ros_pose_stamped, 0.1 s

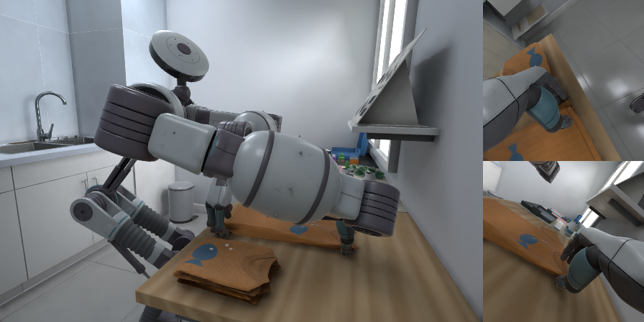R 696 -511 34, 13 39 -91, 26 87 41, 44, tips 22 27 153, 29 91 154, 6 91 154. L 378 -415 34, 10 36 -93, 27 89 37, 45, tips 21 -25 153, 30 -91 155, 6 -90 154. Base. Camera 430 -1160 358, 0 98 -19, 100 1 1
right_pose: {position: {x: 0.6961, y: -0.5110, z: 0.0336}, orientation: {x: 0.143, y: 0.967, z: 0.207, w: 0.038}}
right_gripper: {position: 0.0437}
right_thumb: {thumb_x: 0.0216, thumb_y: 0.0265, thumb_z: 0.1530}
right_index: {index_x: 0.0295, index_y: 0.0905, index_z: 0.1542}
right_middle: {middle_x: 0.0058, middle_y: 0.0908, middle_z: 0.1541}
left_pose: {position: {x: 0.3778, y: -0.4154, z: 0.0337}, orientation: {x: 0.142, y: 0.972, z: 0.188, w: 0.025}}
left_gripper: {position: 0.0452}
left_thumb: {thumb_x: 0.0211, thumb_y: -0.0246, thumb_z: 0.1533}
left_index: {index_x: 0.0299, index_y: -0.0907, index_z: 0.1545}
left_middle: {middle_x: 0.0057, middle_y: -0.0896, middle_z: 0.1542}
base: {forward: 0.0000, left: 0.0000, turn_left: 0.000}

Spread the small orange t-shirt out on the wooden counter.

right_pose: {position: {x: 0.6957, y: -0.5126, z: 0.0354}, orientation: {x: 0.144, y: 0.969, z: 0.198, w: 0.034}}
right_gripper: {position: 0.0455}
right_thumb: {thumb_x: 0.0217, thumb_y: 0.0247, thumb_z: 0.1527}
right_index: {index_x: 0.0301, index_y: 0.0908, index_z: 0.1541}
right_middle: {middle_x: 0.0061, middle_y: 0.0912, middle_z: 0.1538}
left_pose: {position: {x: 0.3784, y: -0.4166, z: 0.0346}, orientation: {x: 0.142, y: 0.973, z: 0.179, w: 0.027}}
left_gripper: {position: 0.0450}
left_thumb: {thumb_x: 0.0212, thumb_y: -0.0249, thumb_z: 0.1531}
left_index: {index_x: 0.0298, index_y: -0.0902, index_z: 0.1550}
left_middle: {middle_x: 0.0053, middle_y: -0.0907, middle_z: 0.1545}
